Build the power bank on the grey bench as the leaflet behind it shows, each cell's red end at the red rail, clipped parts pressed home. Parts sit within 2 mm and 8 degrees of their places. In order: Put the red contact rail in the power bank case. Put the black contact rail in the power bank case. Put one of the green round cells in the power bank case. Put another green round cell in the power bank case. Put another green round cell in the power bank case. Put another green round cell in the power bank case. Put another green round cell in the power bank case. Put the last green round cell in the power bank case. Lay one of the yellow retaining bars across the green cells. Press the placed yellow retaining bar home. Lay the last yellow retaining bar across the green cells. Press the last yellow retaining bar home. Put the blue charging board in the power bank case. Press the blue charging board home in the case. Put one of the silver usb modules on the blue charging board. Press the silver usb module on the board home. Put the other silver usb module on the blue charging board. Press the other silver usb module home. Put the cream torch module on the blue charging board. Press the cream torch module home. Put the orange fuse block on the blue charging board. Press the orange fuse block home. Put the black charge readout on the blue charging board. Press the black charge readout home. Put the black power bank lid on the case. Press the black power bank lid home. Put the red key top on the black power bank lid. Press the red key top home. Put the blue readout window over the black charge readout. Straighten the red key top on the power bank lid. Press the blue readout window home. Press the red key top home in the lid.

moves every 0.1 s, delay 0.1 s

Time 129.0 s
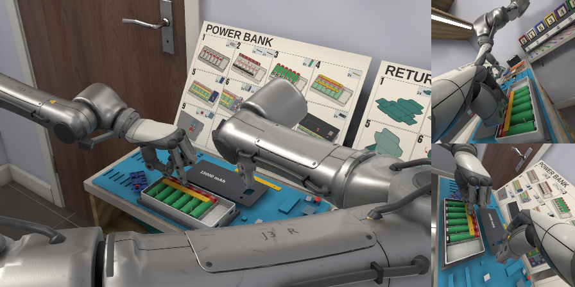C532 R514630427500600500484500599001t518538622i519564624m507546580r489543571e548566319 L484636435547587483419550530000t522453587i519450634m506453580r489457572e355586462

hold
hold
L506495502i500498501
L515492505
L526492509
L534495513500500500500i499498501e553445507
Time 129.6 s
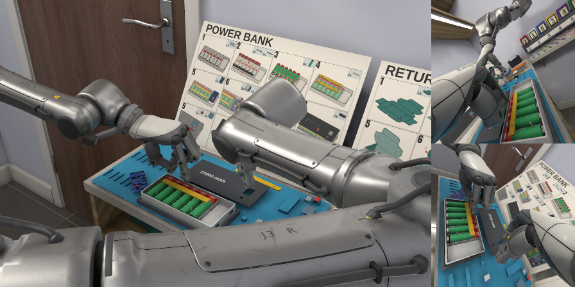C532 R514630427500600500484500599001t518538622i519564624m507546580r489543571e548566319 L487634436547587482419550530000t522453587i519450634m506453580r489457572e358583463

L538496516e568426501
L538496519e566439492
L539499519e561468486
L542504520e561487481
L539508518e554500480
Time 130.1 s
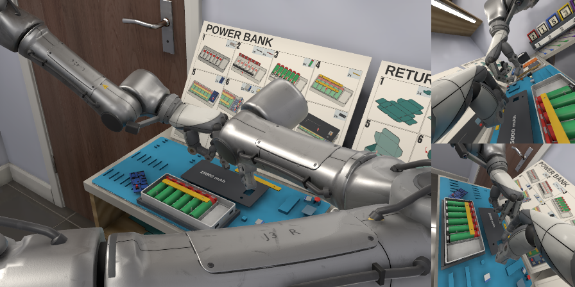C532 R514630427500600500484500599001t518538622i519564624m507546580r489543571e548566319 L507633445547586482419550530000t522453587i519450634m506453580r489457572e389556461

L532514513e544514482
L521516508e528518487
L509516503
L501512500
L498506499
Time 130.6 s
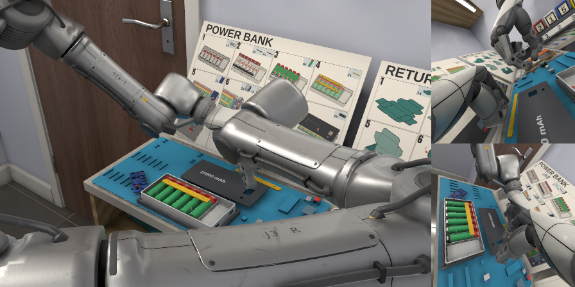C532 R514630427500600500484500599001t518538622i519564624m507546580r489543571e548566319 L522638452547587482419550531000t522453587i519450634m506453580r489457572e409559453

hold
hold
hold
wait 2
L498499500
L497499500
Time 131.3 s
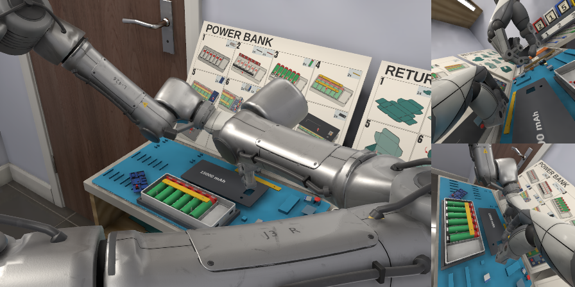C532 R514630427500600500484500599001t518538622i519564624m507546580r489543571e548566319 L522641452547587482419550530000t522453587i519450634m506453580r489457572e409561454

hold
hold
L499499499
L499500499
L499503499
L499506499
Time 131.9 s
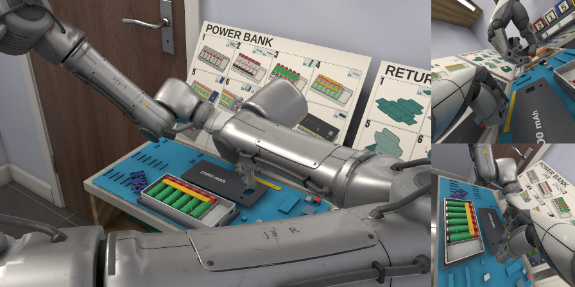C532 R514630427500600500484500599001t518538622i519564624m507546580r489543571e548566319 L522641452547587482419550530000t522453587i519450634m506453580r489457572e408561454

L499507499
L499506499
L499504499
L498502499
L498502499
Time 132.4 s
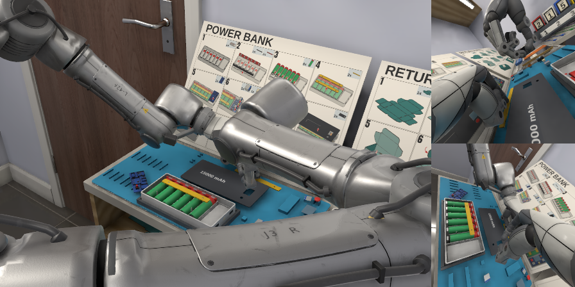C532 R514630427500600500484500599001t518538622i519564624m507546580r489543571e548566319 L522645452547587482419550531000t522453587i519450634m506453580r489457572e409564453

L499502499
L500501497
L501501496
L503501494
L504501492i500497501
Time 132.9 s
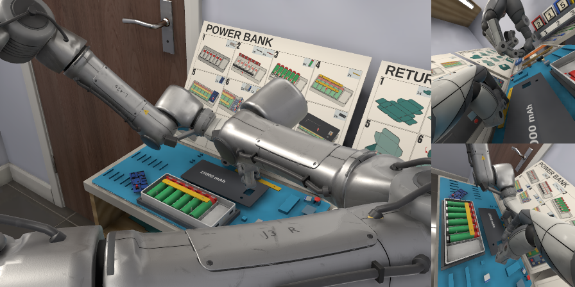C532 R514630427500600500484500599001t518538622i519564624m507546580r489543571e548566319 L522645452547587482419550531000t522453587i519450634m506453580r489457572e409565453

L505501491
L505501491i499496501
L504501492
L502501494i499496501
L501501496
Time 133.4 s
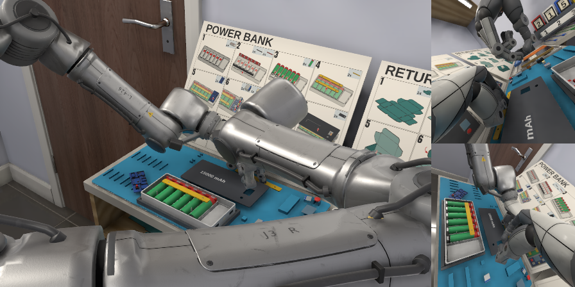C532 R514630427500600500484500599001t518538622i519564624m507546580r489543571e548566319 L525645448547587482419550530000t522453587i519451634m506453580r489457572e411565452

hold
L499498498i499495502
L498495498i499494502
L499490498i499494502e503492498
L499486499i500501500
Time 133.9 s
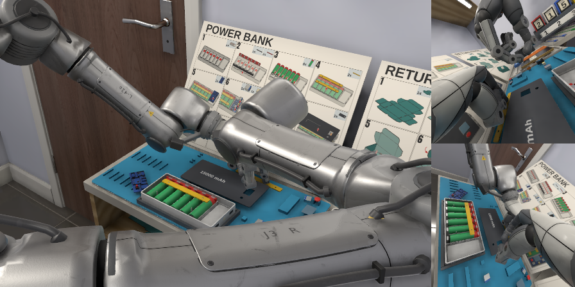C532 R514630427500600500484500599001t518538622i519564624m507546580r489543571e548566319 L525644448547587482419550530000t522453587i518446635m506453580r489457572e411565452

L498490499
L498496499i501503499
hold
Li500501500
L497499499
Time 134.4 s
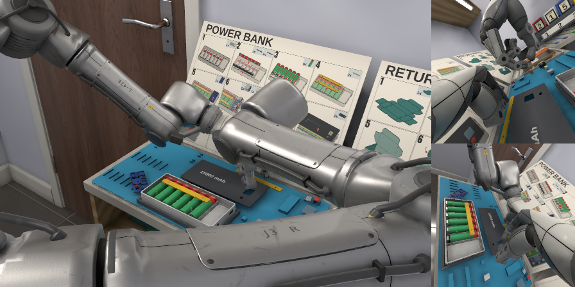C532 R514630427500600500484500599001t518538622i519564624m507546580r489543571e548566319 L526641448547587482419550530000t522453587i519448635m506453580r489457572e411562452

L491497499501500501500
L484494499501499503500
L475491498501500504500
R499499500 L467489498502500506500
R502498502500504500500 L459487498503500507500e475471509
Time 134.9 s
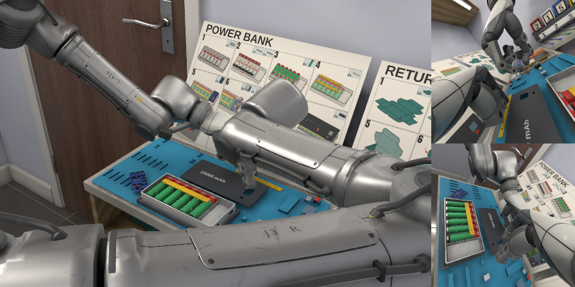C532 R514630427500600500484500599001t518538622i519564624m507546580r489543571e548566319 L518639447543589484417546531000t522453587i519449634m506453580r489457572e405558455

R505497505501509501500 L455485497503500508500e473466507
R509497507502514501500 L455486497503500509500e473468505
R513497509502518501500 L457486497502501509500e477469502
R517499513503522501500 L464489496502501507500e486469498
R520500515503526501500 L470492496501500506500e492472496
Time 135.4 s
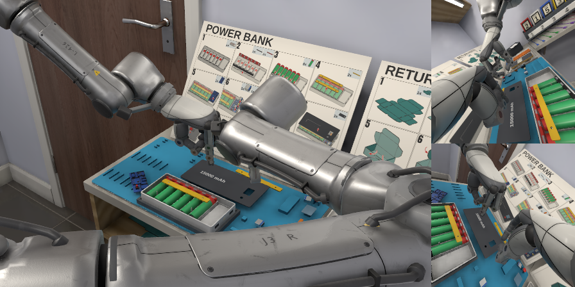C532 R519629431498600503508498600001t518538622i519564624m507546580r489543571e548569320 L495632447530595490411532533000t522453587i519449634m506453580r489457572e387544461

R521502515504529500500 L479494497501500505500e496479496
R521505516504530499500 L485495497e501484496
R519511515504528499500 Le506488496
R517517513503524499500 L497499498500500501500e507494497
R512523509502516499500 Le509496497
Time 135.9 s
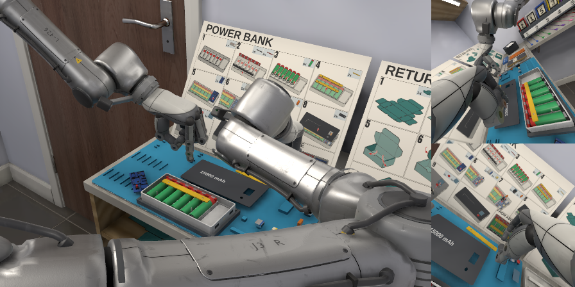C532 R530632440500600509556492583001t518538622i519564624m507546580r489543571e544578327 L486630447525596491410527533000t522453587i519449634m506453580r489457572e381536460

R506525505502510498500
R502520501
R500514499
R499507499500500500500
hold
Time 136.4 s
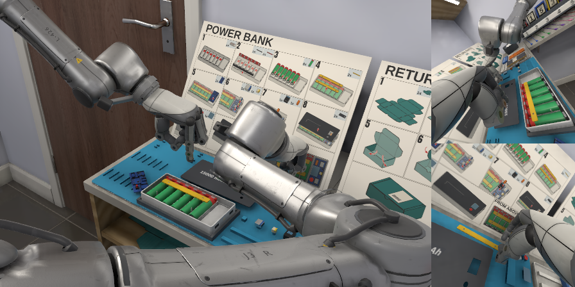C532 R533643442502599511566490575001t518538622i519564624m507546580r489543571e541587331 L486630447524597491409526533000t522453587i519449634m506453580r489457572e381535460

hold
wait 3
L500500497
hold
hold
hold
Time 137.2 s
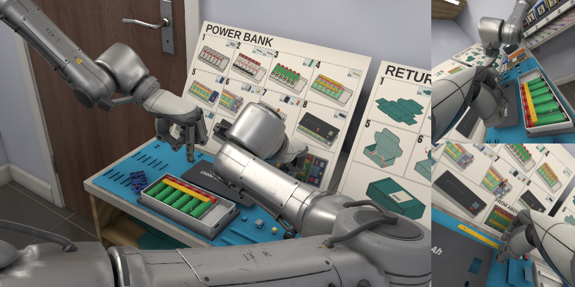C532 R533643442502599511566491575001t518538622i519564624m507546580r489543571e540588331 L487630446524597491409526533000t522453587i519449634m506453580r489457572e381535460

R499503499
R499507498
R499509499
R499507499
R499505499
R500503499
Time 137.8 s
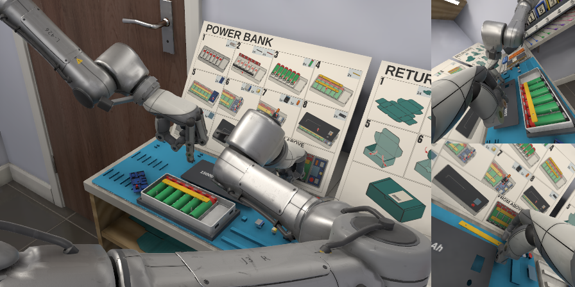C532 R533647442502599511566491575001t518538622i519564624m507546580r489543571e540590331 L487630446524597491409526533000t522453587i519449634m506453580r489457572e381536460

R500502499
hold
hold
hold
Rt500503501i500496500
Rt501504501i501494500
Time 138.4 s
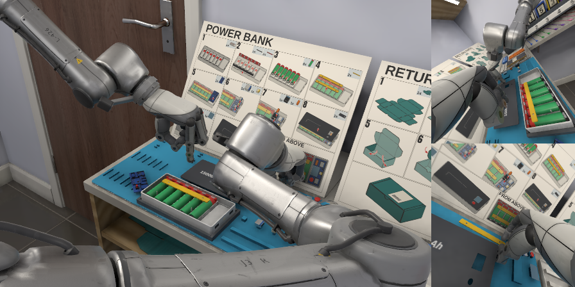C532 R533648442502599511566491575001t518538622i519564624m507546580r489543571e540591331 L487630446524597491409526533000t522453587i519449634m506453580r489457572e381536460

Rt501505500
Rt501506500i501494500
Rt500504498i500496497m500501500
Rt501507497i501493496m500500497r500501498
Rt501509495i502491494r500500497
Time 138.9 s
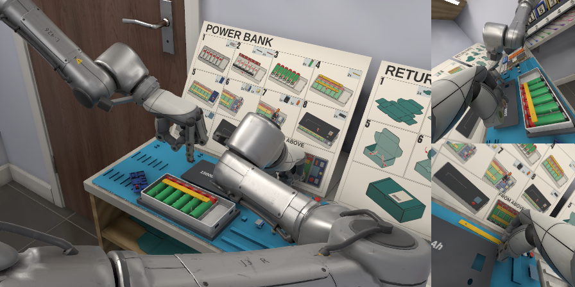C532 R533648442502599511566490575000t518540623i519561625m507547580r489543571e540590331 L486630446524597491409526533000t522453587i519449634m506453580r489457572e381536460

Rt501509496m500500496r500500497
R499500499t501509496m500500497r500500497
Rt501509497i501491495m500500497r500500497
R499499499t501509497m500500497r500500497
R499497499t501509497m500500497r500501497
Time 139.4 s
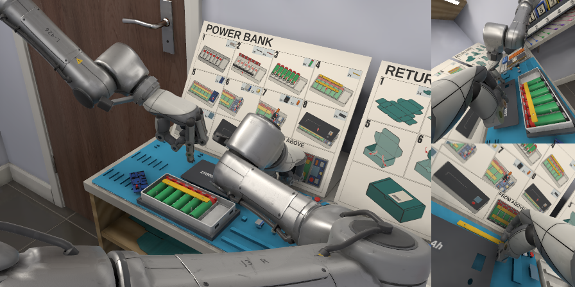C532 R533648442502599511566490575000t518540623i520561625m507547575r489544566e540591331 L487630446524597491409526533000t522453587i519449634m506453580r489457572e381536460

R500495499
R500493500t501509496m500500497r500501497e501493503
R499491500e501493503
R499489499m500500497r500501497
R499489498
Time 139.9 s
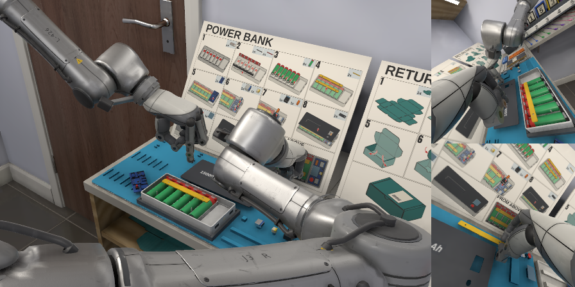C532 R533645442502599511566490575000t518540623i519561625m507547570r489545562e540588331 L487630446524597491409526533000t522453587i519449634m506453580r489457572e381536460

R499491498m500501498r500501498
hold
hold
hold
R495493497 L496501499500497500500
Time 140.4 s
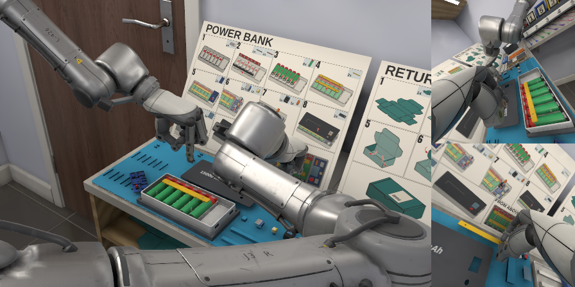C532 R533643442502599511566490575000t518540623i519561625m507548568r489546560e541587331 L487630446524597491409526533000t522453587i519449634m506453580r489457572e381535460

R488487494 L490500502500493500500
R478486489 L482499509500487500500
R468488484500499499500 L477498514500483500500
R462491479500498500500e501499498 L475499517500480499500
R459493477 L476499516501479499500
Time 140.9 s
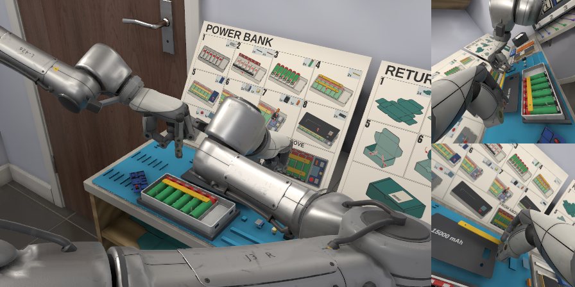C532 R522637436503599512565489575000t518540623i519561625m507548568r489546560e542586329 L479630451525597496404525514000t522453587i519449634m506453580r489457572e361559465

R457496476499498500500 L479500514501481499500
R456497476499498500500 L483499511500485499500
R458499478499498500500e496506506 L488500507500489499500
R460501479e495507508 L492500504500493500500
R466503481499499501500e494508508 L496500501500496500500
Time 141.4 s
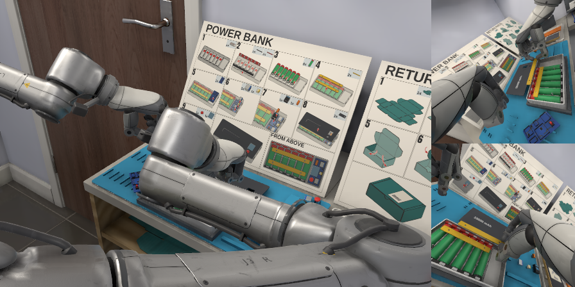C532 R500635424502599512563489577000t518540623i519561625m507548568r489546560e541589330 L469630458526596504405526486000t522453587i519449634m506453580r489457572e345575462

R473505485499499501500 L499499499
R483507490499499500500
R490508494
R496505497
hold
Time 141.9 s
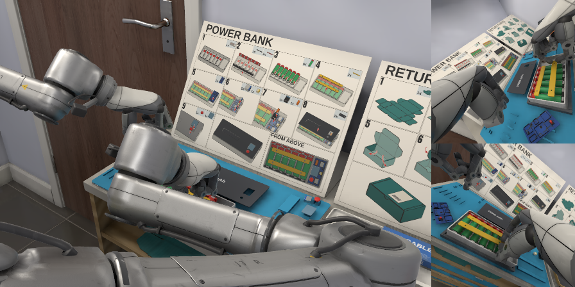C532 R489639419502599511562490578000t518540623i519561625m507548568r489546560e538593332 L469630459526597504405526483000t522453587i519449634m506453580r489457572e344576462

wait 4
R501499499
hold
hold
hold
R501502499501500504500
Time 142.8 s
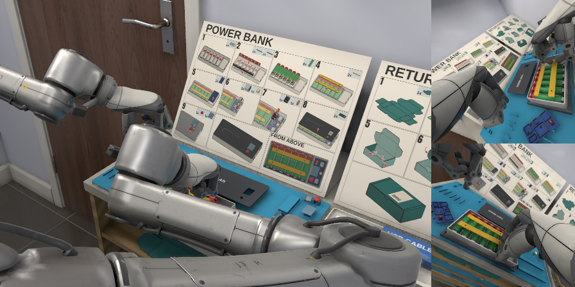C532 R490639419502599511562490578000t518540623i519561625m507548568r489546560e538594332 L469630459526597504405526484000t522453587i519449634m506453580r489457572e344576462

R501505499501501506500
R501505498501501505500
R500504498
R500502499
R500501499
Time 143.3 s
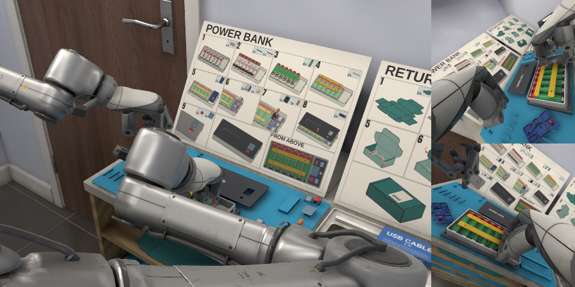C532 R490641419495599512563494577000t518540623i519561625m507548568r489546560e539596329 L469630459526597504405526484000t522453587i519449634m506453580r489457572e344576462

hold
R500500499
hold
hold
R499500499500501500500
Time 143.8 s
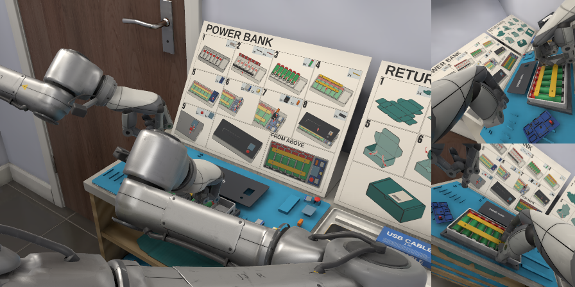C532 R490642419495599512563493577000t518540623i519561624m507548568r489546560e539596329 L469630459526597504405526484000t522453587i519449634m506453580r489457572e344576462

hold
R499499498500501500500
hold
hold
hold
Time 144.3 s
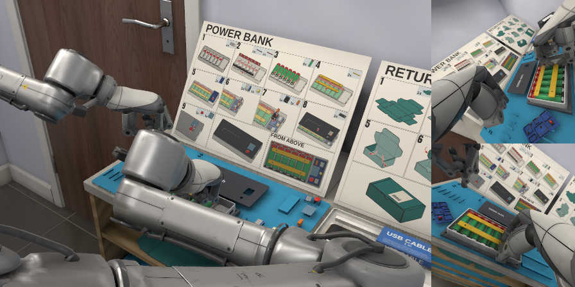C532 R490642418496599512564494577000t518540623i519561624m507548568r489546560e538596329 L469630459526597504405526484000t522453587i519449634m506453580r489457572e344576462

hold
Rt501505499i501495498 L502500491501500498500
Rt500500499i500499500 L504502481501500496500
R500499499t500499500i500501500 L506505471501501494500
R500497499 L508506463502500492500
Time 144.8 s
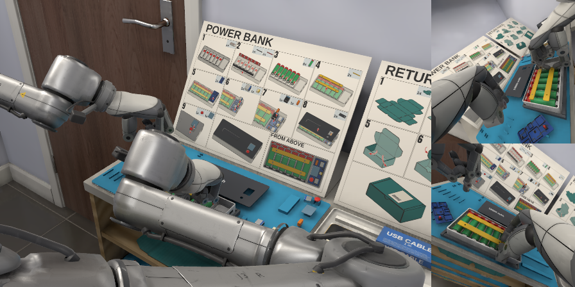C532 R490642418496599512564494577000t518540623i519561625m507548568r489546560e538596329 L470630455528596505406529484000t522453587i519449634m506453580r489457572e344580461

R500494499t500498500i500502500 L510506456502500490500
R500491499i500503500m500499504r500499504 L511506454502500489500
R501485499500499500500t500499500i500502500m500500506r500497507e504488502 L510506459501500491500
R503479499500496500500i499501499m500500506r500497507 L508505465501500492500
R509476500499489499500m500500507r500499506 L506504474501500494500e507527487
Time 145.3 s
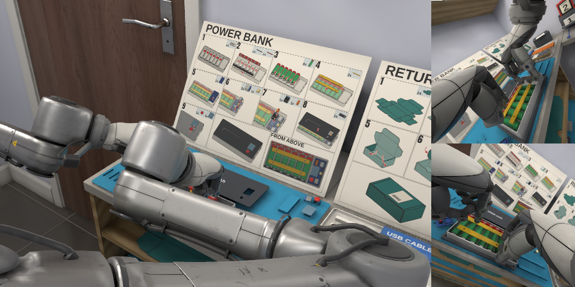C532 R490638418495599512563494577002t518538622i519564625m507547572r489545563e539594330 L475633434544590507412544485000t522453587i519449634m506453580r489457572e347604454

R514477500497480498500m500500502r500500505 L504502483501500496500
R520483501496473498500i500499500m500500502 L502501491
R523491501496469498500m500500502
R524497500497469497500m500499504
R522499500498471497500m500500502
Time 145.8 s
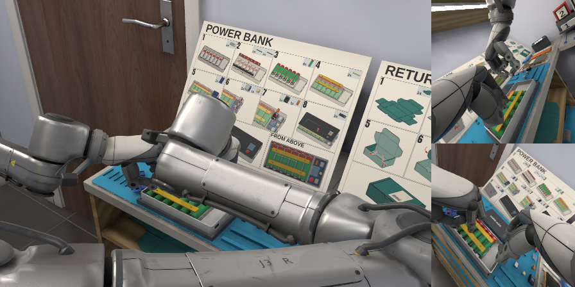C532 R499629419496600504524497597001t518538622i519564624m507547578r489543571e546579320 L478635427549587508414550486000t522453587i519449634m506453580r489457572e349612450

R518501500498475498500m500500502e506476487
R515501500499480498500e503481494
R511501500500486499500e502487495
R507501500500491499500
R504500499500495499500
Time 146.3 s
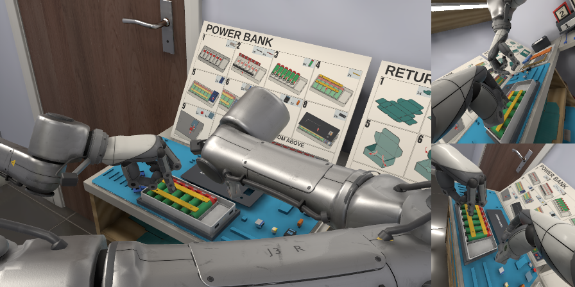C532 R507630419500600500486500599001t518538622i519564624m507546580r489543571e549568314 L478635427549587508414550486000t522453587i519449634m506453580r489457572e349612450

R501499499
hold
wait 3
R498500499 L500499500
hold
hold
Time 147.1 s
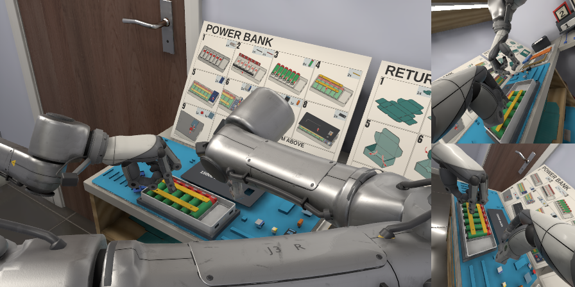C532 R508630419500600500484500599001t518538622i519564624m507546580r489543571e549567314 L478635427549587508414550486000t522453587i519449634m506453580r489457572e349612450

hold
L500504499
L500508499
L500508500
L499505500
L499504499
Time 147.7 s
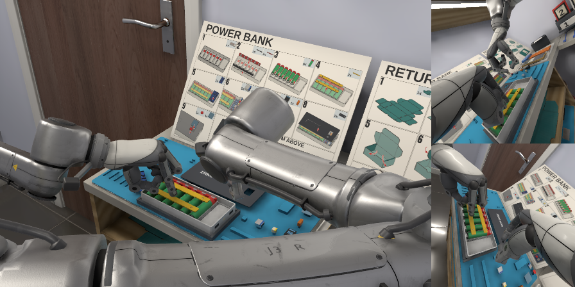C532 R508630419500600500484500599001t518538622i519564624m507546580r489543571e549567314 L478638427549587508414550486000t522453587i519449634m506453580r489457572e349614449

L499503499
L499503500
L499503500
L499504499
L498506499
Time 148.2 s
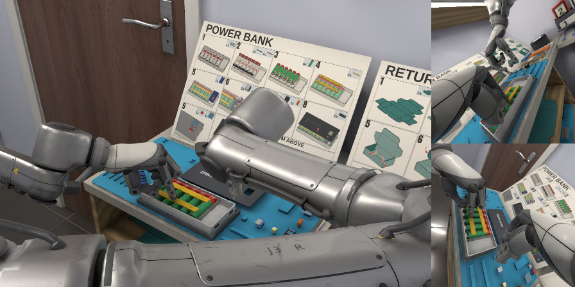C532 R508630419500600500484500599001t518538622i519564624m507546580r489543571e549567314 L478639427549587508414550486000t522453587i519449634m506453580r489457572e349616448

L498508499500500500500
R499500500 L499510500
L499511500
hold
L501507501
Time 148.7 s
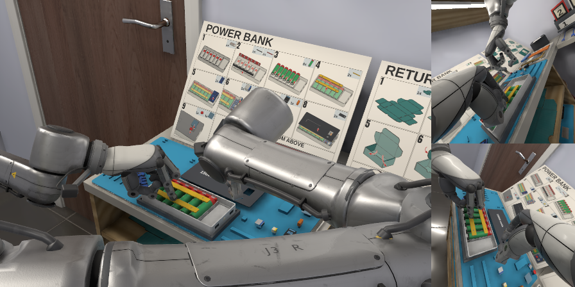C532 R508630419500600501484500599001t518538622i519564624m507546580r489543571e549567314 L477640426550586509415551486000t522453587i518445635m506453580r489457572e347617447

L502503501i501504499
L502499501i501505499
L502494500
L501490500i500503499
L500488499
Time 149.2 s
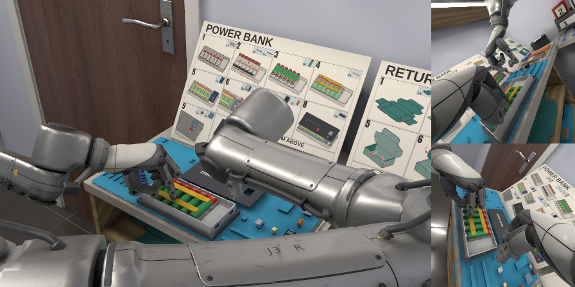C532 R508630419500600500484500599001t518538622i519564624m507546580r489543571e549567314 L478640427549586508415550486000t522453587i519448635m506453580r489457572e349616448

L499492499i500499500
hold
L499499499i500498501
Li500498501
R498499500500499500500t500499500i500501500 L499499500
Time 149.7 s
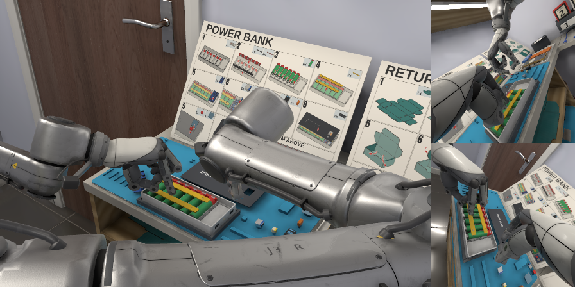C532 R508630419500600500484500599001t518538622i519564624m507546580r489543571e549567314 L478636427549587508415550486000t522453587i519451634m506453580r489457572e349614449

R494498502500495500500t499495500i499505500 L495498507500500501500i499498501
R489498505500490500500t499492500i499508500 L489497515500500502500e489481509
R482498510500483500500t499491500i499508500 L483495525499500503500
R476497513500477500500 L478494533499500505500
R470497516500472500500 L473494540499500506500
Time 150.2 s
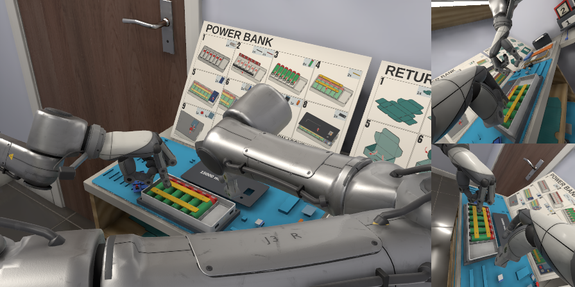C532 R503630422500600500469500595012t516531622i518571624m507547580r489543571e548565318 L474635433547588508413547485000t522453587i519449634m506453580r489457572e344607452

R467497519500468501500 L471493543499500507500
R465497521500466501500 L470493545499500507500
R464498520501466500500 L471493545499500507500
R464499519501466500500 L471493543499500507500
R464500520500465501500 L472492542499500507500e487448503
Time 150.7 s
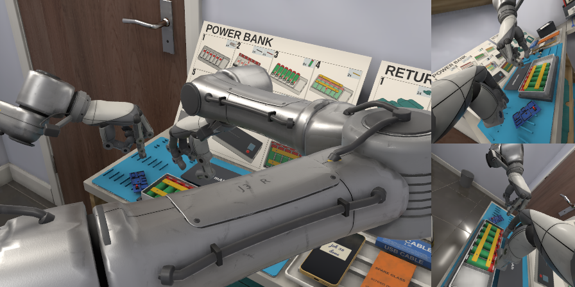C532 R486629432500600501422499562016t516528622i517573624m507547580r489543571e541562339 L458633456536593506408536485000t522453587i519449634m506453580r489457572e330583457

R464502520500465501500 L476493537499500506500e493453502
R465504519500466500500 L480495530499500505500e498463502
R467507518500467500500 L486496521500500504500e501473501
R469511517500469500500 L491496513500500503500
R474517513500475500500 L496498505
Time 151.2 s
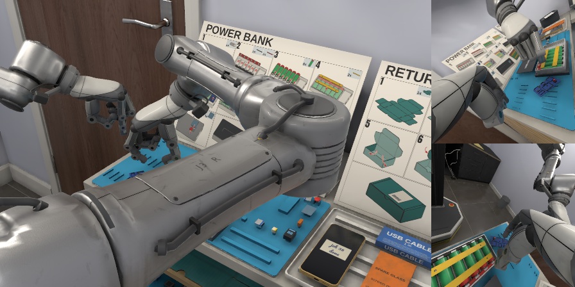C532 R467631443498600500400498502016t516528622i517573624m507547580r489543571e522570365 L446630475527596504405527484000t522453587i519449634m506453580r489457572e325562457

R482521509500482500500 L499499500
R491520505501491500500
R497515501501497499500
R500508499
R500502498
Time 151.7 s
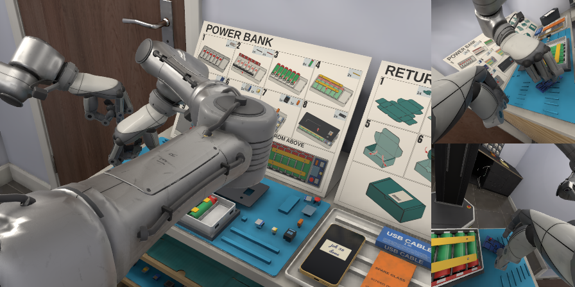C532 R458640448497600499404497474016t516528622i517573624m507547580r489543571e505577376 L444630477526597504405526484000t522453587i519449634m506453580r489457572e326559457

hold
hold
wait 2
R501498498
R502498498 L501498497
hold
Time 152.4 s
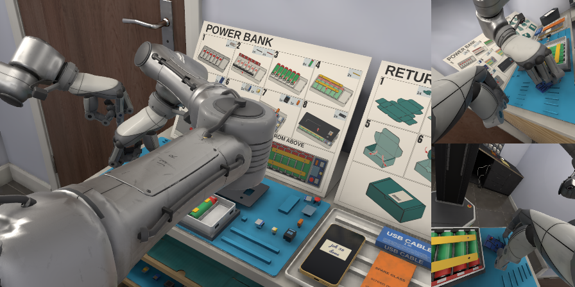C532 R458642448498600499403498474016t516528622i517573624m507547580r489543571e505578376 L445630477526597504405526484000t522453587i519449634m506453580r489457572e326559457

hold
R500499498
hold
R500501498
R499506498
R499508498e494504503
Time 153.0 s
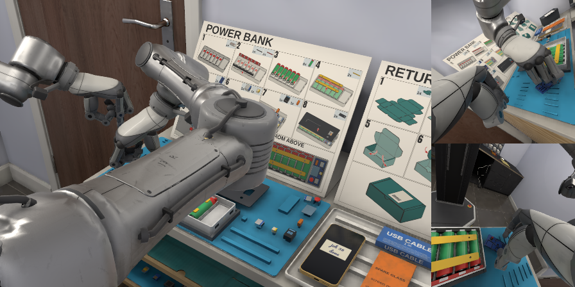C532 R459642448498600499403498474016t516528622i517573624m507547580r489543571e506578376 L445630476526597504405526484000t522453587i519449634m506453580r489457572e326559457

R500508499e494501503
R500506499e495503502
R500504498e496505502
R500502498
hold
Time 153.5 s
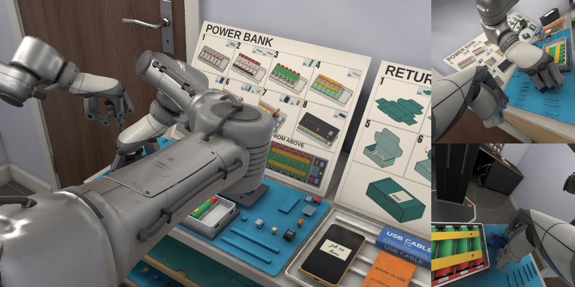C532 R458646448498600499403498474016t516528622i517573624m507547580r489543571e505579376 L445630476526597504405526484000t522453587i519449634m506453580r489457572e326559457

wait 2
R500500499t501504500i501496500
Rt501506500i501494500
hold
R500499498t500502499i500497498
Rt501506498i501493497m500500498r500501498
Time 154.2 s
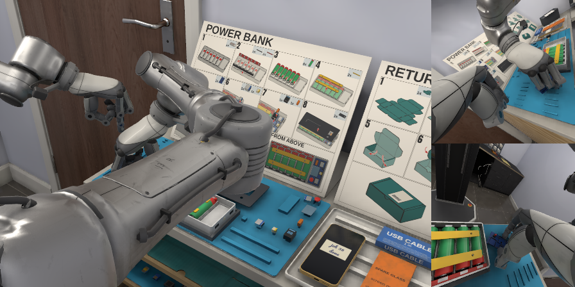C532 R458647448498600499403498474013t516530623i518571625m507547580r489543571e504580376 L445630476526597504405526484000t522453587i519449634m506453580r489457572e326559457

Rt501508497i501492496m500500496r500500497
Rt501509498i501491497r500500497
Rt501510497i501490496m500500496r500500497
Rt501511497m500500497r500500497
Rt501511497i502489496m500500497r500500497
